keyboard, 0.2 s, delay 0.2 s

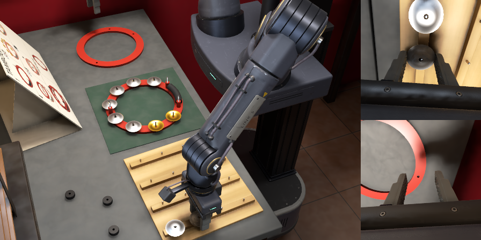R -301 854 1433, 0 100 0, -56 0 83, 44. L 49 934 620, 0 100 0, -42 0 91, 44. Camera 1766, 0 70 71, 100 0 0

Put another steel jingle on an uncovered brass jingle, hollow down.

L> a9 r24 w23 x5
